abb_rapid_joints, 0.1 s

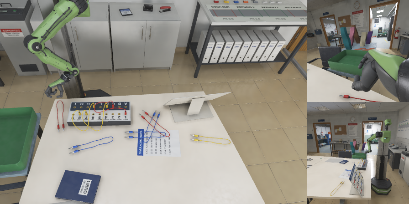R joints -65 30 106 -99 -148, -159 -451 214, -17 -65 -74, -98 2 21, 13, tips 17 27 106, 17 67 108, 6 43 74, -10 40 66. Torso joints 912. Base. Camera 201 -1467 1358, 19 61 -77, 98 -20 8
MoveAbsJ [-64.9,30.4,106.1,-99.4,-148.0], vmax, fine, tool0;
g_MoveTo 13.2;
Set_thumb [17.2,26.9,106.1];
Set_index [17.2,67.0,108.0];
Set_middle [5.7,43.3,74.1];
Set_ring [-10.1,40.3,66.0];
Set_torso [911.7];
Set_base [0.0,0.0,0.0];

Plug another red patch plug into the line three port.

MoveAbsJ [-64.6,30.5,106.1,-99.7,-148.2], vmax, fine, tool0;
g_MoveTo 13.7;
Set_thumb [17.2,26.8,106.2];
Set_index [16.9,66.8,107.7];
Set_middle [5.6,43.4,74.2];
Set_ring [-10.1,40.3,66.1];
Set_base [-47.9,-1.7,4.0];
